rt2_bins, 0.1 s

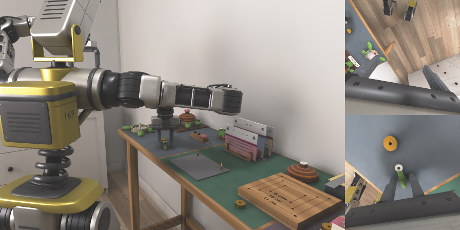R 313 -267 15, 0 0 -100, 24 -97 0, 34. L 389 108 317, 0 0 -100, 0 100 0, 110. Base. Camera -662 -463 383, 96 16 -23, 17 -99 0

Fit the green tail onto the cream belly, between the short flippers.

0 128 128 128 128 128 128 234 128 128 128 128 128 128 0 128 128 128
